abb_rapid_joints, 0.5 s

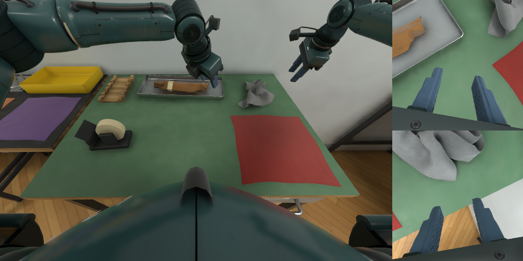R joints 105 46 -104 60 97 -74 -69, 633 -384 948, 31 2 -95, 95 -12 30, 41. L joints 106 16 -98 89 85 -63 29, 542 -44 974, 42 -29 -86, -72 -68 -12, 40. Torso joints 304. Base. Head 0 50. Camera 106 0 1228, 64 0 -77, 0 -100 0
T_ROB_R: MoveAbsJ [104.6,45.9,-104.0,60.4,97.4,-74.5,-69.5], vmax, fine, tool0;
T_ROB_R: g_MoveTo 40.5;
T_ROB_L: MoveAbsJ [106.2,16.2,-97.7,89.5,85.1,-63.0,28.9], vmax, fine, tool0;
T_ROB_L: g_MoveTo 40.5;
Set_torso [304.1];
Set_base [0.0,0.0,0.0];
Set_head [0.1,50.0];

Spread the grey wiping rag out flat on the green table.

T_ROB_R: MoveAbsJ [104.1,43.0,-103.2,62.1,96.3,-74.5,-64.7], vmax, fine, tool0;
T_ROB_L: MoveAbsJ [106.2,16.1,-97.7,89.4,85.1,-63.0,28.9], vmax, fine, tool0;
Set_base [-5.6,-34.4,-0.1];
Set_head [0.2,49.9];
